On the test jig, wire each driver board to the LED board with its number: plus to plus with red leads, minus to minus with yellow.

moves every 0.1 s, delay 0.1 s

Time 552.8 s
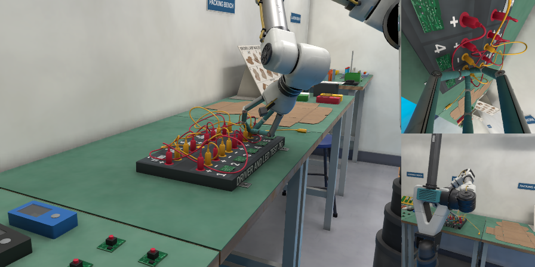C514 R536563504470568567472427562000t500500696i509505699m491504699e550450518

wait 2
R500500500
R500498500t500503499i486492495m515493494
R500497500t500494501i495497498m505498497
R500496500500500499500t500486503i503503500m497503500
R500496502495500497500t500486503i505505501m494505501
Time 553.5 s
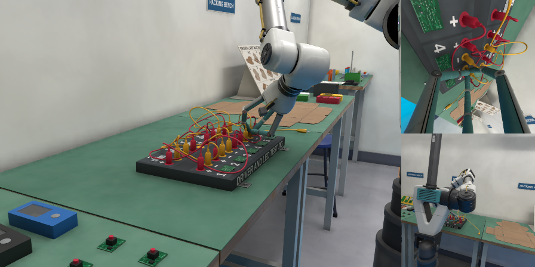C514 R536562505470568567472427562006t500493698i510504698m491503698e551450519

R499495504489500494500i506505501m494506501
R498495505483500492500i505504501
R497495506480500491500i501501500m499501500
R497495506479500491500
R497495506478500491500i499499500
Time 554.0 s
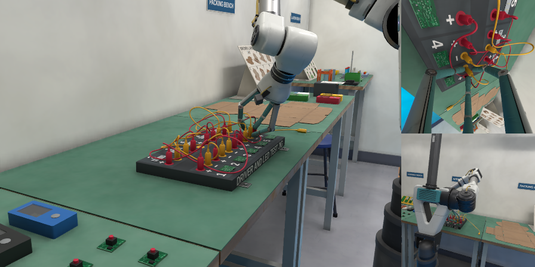C514 R536562506478583551466445576022t500484700i515509699m485509699e561448543

R497496505478500490500
R497496506479500490500e536516557
R497497506479500490500
R497497506479500491500t500503500i498499500m502499500
R497497506480500492500t500505500i496497500m504498500
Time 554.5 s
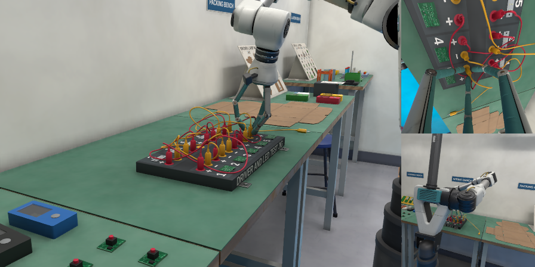C514 R535561507493598516460482590020t500484700i514508699m486508699e577455568

R497498505482500493500t500505500m504498500
R498498503488500495500t500505500i496498500m504498500
Rt500501500i496498500m504498500
Ri495498500m504498500
Rt500500499i500500499m501500500
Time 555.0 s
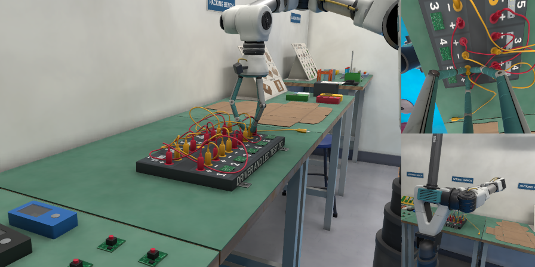C514 R535561508500600499459501591010t500488700i510506700m490505700e584462577

R501500497t500516494i483490492m517491492
Rt500530487i466480481m534481481
R501501497t500534484i460477476m540478476
R501503498t500526488i467480482m533481482
R501505498
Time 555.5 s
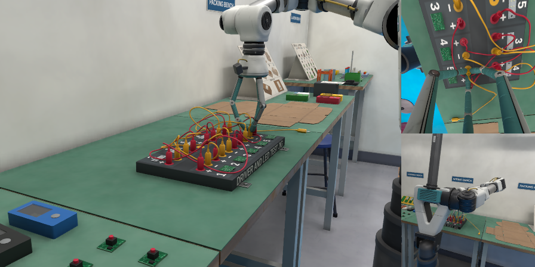C514 R535561507500600500459500591006t500492698i508506699m492505699e584462577

R502508498t500529487i464477479m536478479
R502511499t500532485i460475475m540476475
R502512499t500535482i456473471m544474471
R502511499
R502512499i456473472m544474472
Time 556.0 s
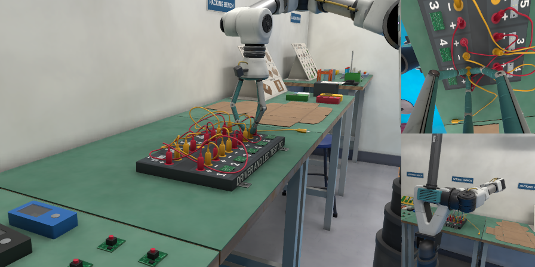C514 R535563507499600500459500591005t500493697i508506698m492505698e583463577

Rt500535483
hold
hold
R501506500t500530486i462476477m538477478
R500501500t500527489i466478481m534479482
R500498500t500524490i469480483m531481484
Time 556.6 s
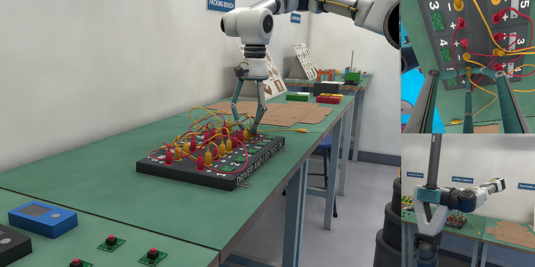C514 R535563507499600500459500591005t500493697i508506698m492506698e583463577

R500496500t500523491i471481485m529482485
R500496499t500522491i472483486m528484486
Rt500519493i477485489m523486489
Rt500515495i482489492m518490492
Rt500514495
